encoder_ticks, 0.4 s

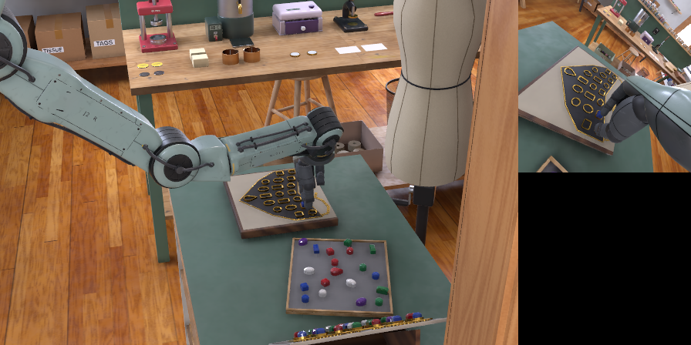R joints -2 39 55 30 -83 -72, 717 128 59, -1 -8 -100, 28 96 -9, 9, tips 19 35 149, 21 73 148, 8 53 89, -13 49 80. Torso joints 767. Camera 52 -1232 993, 32 81 -49, 92 -39 -3
2023,2493,2672,2394,1099,1223,9,19,35,149,21,73,148,8,53,89,-13,49,80,767

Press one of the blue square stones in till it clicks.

2023,2494,2652,2384,1109,1219,12,19,36,149,20,79,150,8,53,89,-13,49,79,766
